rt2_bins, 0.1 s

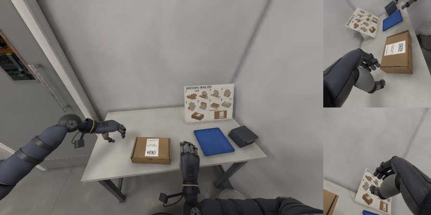R 393 -148 973, 90 -16 -41, 40 -7 91, 26, tips 15 26 124, 21 67 126, 4 67 125, -12 67 121, -27 70 109. L 500 173 966, 6 -14 -99, -36 92 -15, 36, tips 15 -22 124, 21 -72 126, 4 -72 125, -12 -73 121, -27 -75 109. Base. Camera 135 -11 1457, 76 -11 -64, -14 -99 0

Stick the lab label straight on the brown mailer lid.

0 128 128 128 128 128 128 186 128 128 128 128 128 128 128 128 128 128 128 128 128 128 128 129 131 129 126 128 129 160 128 128 128 128 128 128 128 128 128 128 128 128 128 128 128 128 128 128
